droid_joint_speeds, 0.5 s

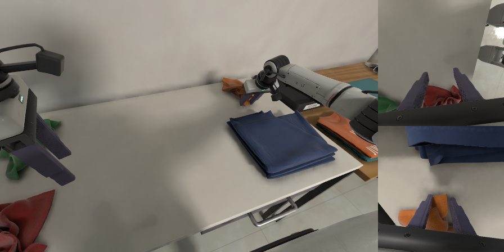R joints 70 53 -68 63 -114 65 19, 657 -485 841, 44 -11 -89, 16 99 -5, 42. L joints 103 44 -79 114 106 -104 0, 383 173 1012, 0 0 -100, -95 -30 0, 61. Torso joints 315. Base. Head -17 45. Camera 148 -24 1287, 68 -21 -70, -30 -95 0

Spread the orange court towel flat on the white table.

[-0.01, -0.03, 0.00, -0.06, 0.00, -0.03, -0.03, 0.67, 0.00, 0.00, 0.00, 0.00, 0.00, 0.00, 0.00, 0.52, 0.000, 0.000, 0.000, 0.000, 0.00, 0.00]
